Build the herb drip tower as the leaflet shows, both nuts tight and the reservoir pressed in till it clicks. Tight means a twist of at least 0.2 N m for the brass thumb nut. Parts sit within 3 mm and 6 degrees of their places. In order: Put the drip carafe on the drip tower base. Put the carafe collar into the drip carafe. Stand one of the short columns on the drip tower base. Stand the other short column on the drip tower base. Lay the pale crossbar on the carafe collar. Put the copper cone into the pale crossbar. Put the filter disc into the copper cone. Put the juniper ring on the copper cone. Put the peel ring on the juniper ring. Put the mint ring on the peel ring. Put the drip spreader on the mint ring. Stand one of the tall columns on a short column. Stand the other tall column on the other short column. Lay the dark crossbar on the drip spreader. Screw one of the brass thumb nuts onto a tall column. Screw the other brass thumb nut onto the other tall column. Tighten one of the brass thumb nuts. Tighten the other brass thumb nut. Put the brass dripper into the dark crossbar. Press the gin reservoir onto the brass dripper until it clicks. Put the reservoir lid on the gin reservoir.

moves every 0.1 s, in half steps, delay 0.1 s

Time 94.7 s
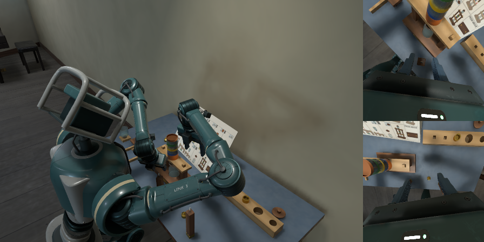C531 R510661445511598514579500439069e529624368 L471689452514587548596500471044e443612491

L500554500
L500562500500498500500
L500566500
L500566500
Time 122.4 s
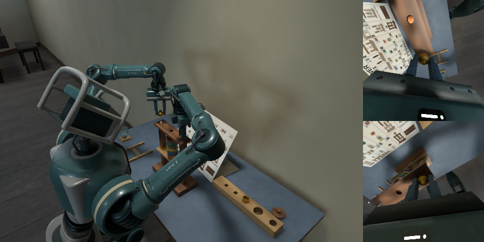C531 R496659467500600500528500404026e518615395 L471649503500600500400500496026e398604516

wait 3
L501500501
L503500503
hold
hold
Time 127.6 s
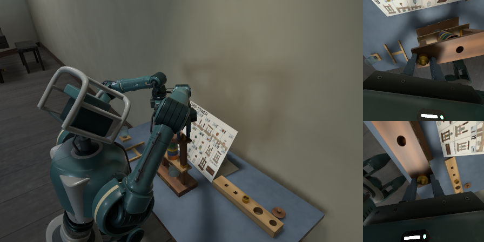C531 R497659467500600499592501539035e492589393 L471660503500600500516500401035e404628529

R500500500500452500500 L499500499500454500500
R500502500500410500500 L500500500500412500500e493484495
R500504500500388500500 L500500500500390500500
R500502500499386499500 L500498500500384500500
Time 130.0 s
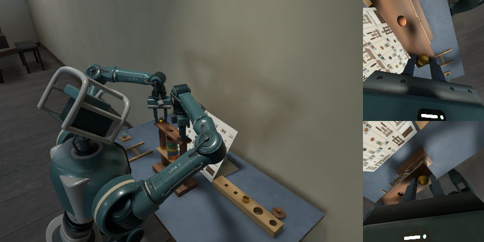C531 R496659467500600500529500404035e520620397 L471660503500600500400500496035e397604516

R500502500500384500500e501504504 L500500500500384500500
R500502500500392500500e499496499 L499500501500392500500
R500500500500430500500 L499500499501430501500
L500500500500472500500
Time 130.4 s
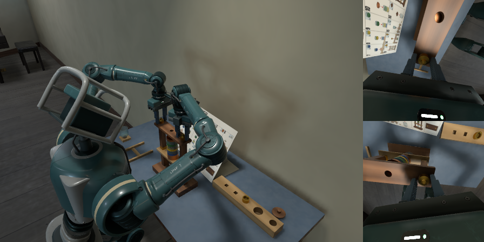C531 R496659467500600500588500452035e521622398 L471660503500600500432500427035e397600513

R500500500500496500500
R500500500500500500479 L499500501500500500479
hold
hold
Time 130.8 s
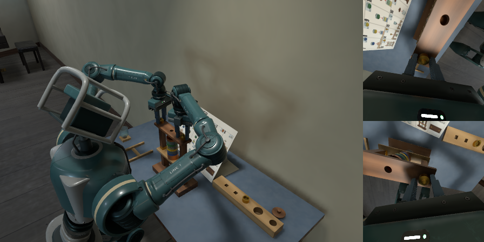C531 R496659467500600500590500457030e521622398 L471660503500600500436500423027e397599512

hold
hold
R500504500 L500504500
R500508500500508500500 L500508500500508500500
R500510500500546500500 L500508500500546500500
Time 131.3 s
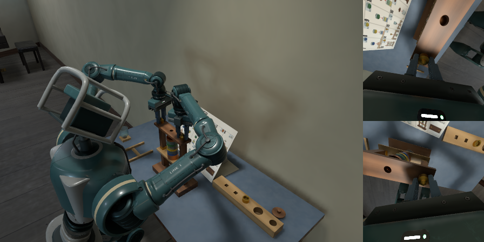C531 R496659467500600500589500455026e521622397 L471660503500600500435500424026e397599512

R501510501500588500500 L501508501500590500500
R501510501499612499500e492478494 L501508501499612501500
R501508501499618499500e489474494 L501508501499618501500
R500508500500618500500e489474491 L500508500499618501500
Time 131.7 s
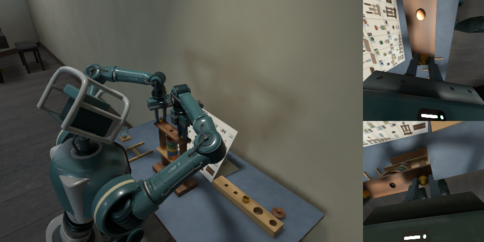C531 R496659467500600500548500412026e520619397 L471660503500600500403500475026e397603516

R501508499500618500500e489476491 L500508500499618501500
R501508499500618500500e490478492 L500508500499618501500
R503508500499618501500e489478494 L500508500499618501500
R503508500499618501500e486476494 L500508500499618501500
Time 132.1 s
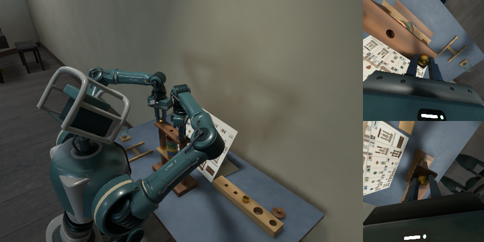C531 R496659467500600500458500409026e517613395 L471660503500600500423500563026e398610521

R501508499500618500500e483474494 L500508500499618501500
R500508500500618500500e483474494 L500508500499618501500
R501506499500618500500e482474495 L500508500499618501500
R501506499499618501500 L501508501499618501500
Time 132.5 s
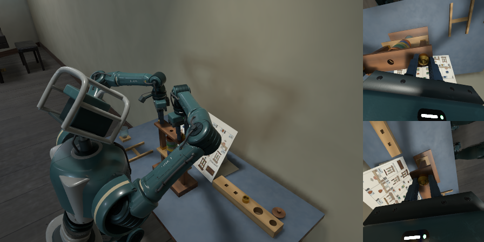C531 R496659467500600501408500461026e514609393 L471660503500600500485500599026e399614523

R501506499500616500500 L501508501499618501500
R501506499500618500500e475468496 L500508500499618501500e507520510
R501506499500618500500 L500508500500618500500e505518509
R501506499500618500500 L500508500499618501500e505520509
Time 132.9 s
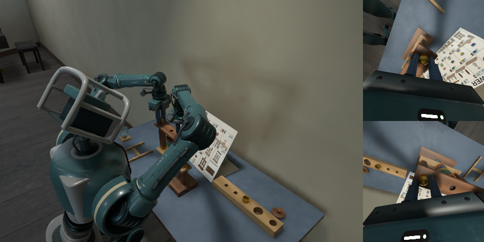C531 R496660467500600501409500542026e510603392 L471660503500600500563500578026e400618525

R503504500499618501500 L500508500499618501500e508522509
R503504500499618501500 L501506499499618501500e508522509
R500504500500618500500 L500506500499618501500
R500504500500618500500 L500506500499618501500
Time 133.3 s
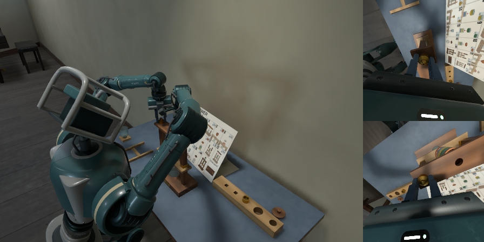C531 R496660467499600500470500595026e504597392 L471660503500600500600500506026e402622527

R500504500500618500500 L500506500500618500500e508518506
R503502500500616500500e477486502 L501506501500618500500
R500502500500616500500e492496500 L500506500499618501500e506512503
R503502500500616500500 L503506500500618503500e500500500
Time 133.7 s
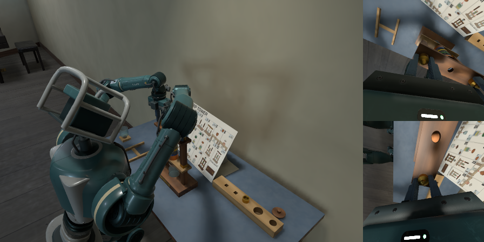C531 R496660467500600500551500586026e497592393 L471660503501600500571499430026e403626528

R501502501500610500500 L501506499501610501500
R501502501501570499500 L500506500500572500500
R501502501501528499500
hold
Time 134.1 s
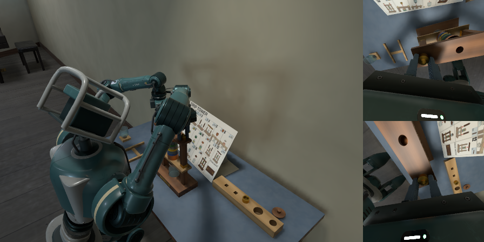C531 R496660467500600500592501540026e493590393 L471660503500600500516500401025e404627528

hold
R501498501501500499510 L500502500500502500510
R501494501500500500509 L500500500
L500500500500500500500
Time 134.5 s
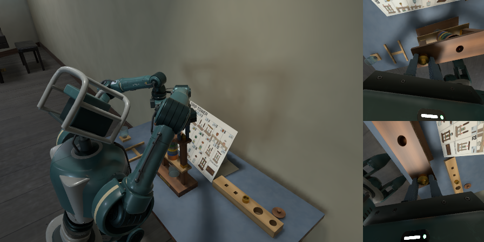C531 R496660467499600500592501539035e492590393 L471660503500600500516500401035e404627528

R500498500500492500500 L500498500500492500500
R499502499501454499500 L501498499500454500500e496486496
R500502500500412500500 L501500499500412500500
R500500500499388499500 L500500500500388500500
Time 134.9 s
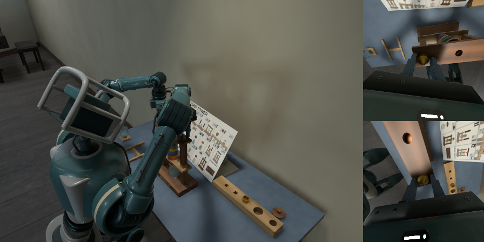C531 R496659467500600500575500566035e496591392 L471660503500600500546500411035e403625528

R500502500499384499500 L500502500500384500500e492482494
R500502500500384500500 L500500500500384500500
R499502499500384500500 L500500500500384500500
R500500500500384500500 L501500501500384500500e493480493
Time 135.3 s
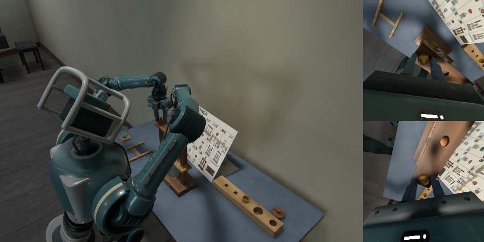C531 R497659467500600500501500600035e505598392 L471660503500600500597500474035e402621527

R499502501499384499500 L499500501500384500500
R499502501499384499500 L500498500501384499500
R499502501499384501500e524528505 L500500500501384501500e493478490
R500500500499384501500 L500500500500382500500
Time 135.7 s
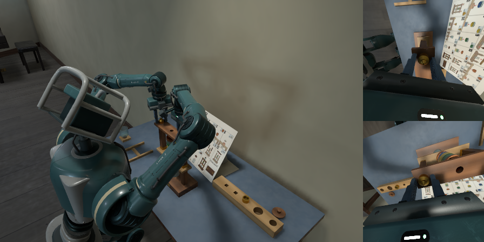C531 R496659467500600500427500568035e511604393 L471660503500600500584500554035e400617525

R500500500500384500500 L500500500501384499500
R497502500500384500500 L500502500501384499500e494478487
R499502501500384500500 L500502500500384500500
R500500500500384500500e515524505 L500498500500384500500
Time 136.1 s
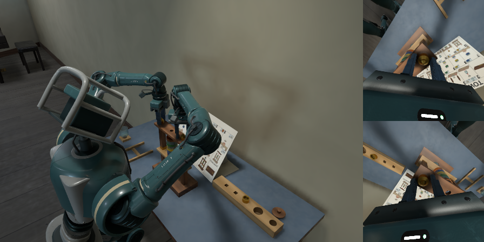C531 R496659467500600500400500492035e515610394 L471660503500600500516500599035e399613522

R500500500499384501500 L500498500500384500500
R499502499499384501500 L500500500500384500500e495474483
R500502500500384500500 L500502500500384500500
R500500500500384500500 L500500500503384500500
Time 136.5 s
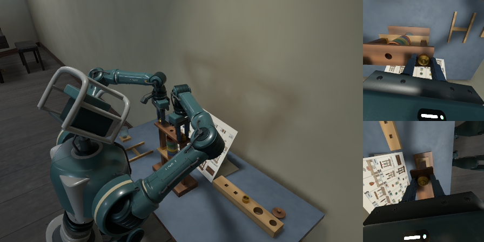C531 R496659467499600500431500427035e518614395 L471660503500600500446500584035e398609520

R499500501500382500500 L500500500503384500500e497472479
R499502501500384500500 L500500500500384500500
R499502499500384500500e507518507 L500500500500384500500
R499500499499384499500 L500500500500384500500e499488490
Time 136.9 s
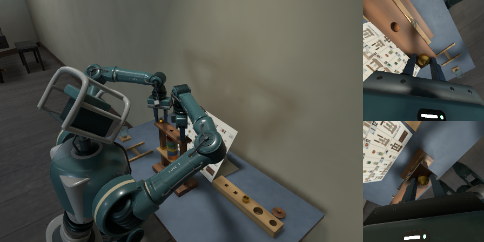C531 R496660467500600500518500402035e520621397 L471660503500600500400500507035e397602515

R500500500499384499500 L500498500501384499500e500502503
R499500501499384501500e501508507 L499500501500384500500
R500500503499390501500e499498501 L499502501500390500500
R501500499500430500500 L500500500500428500500
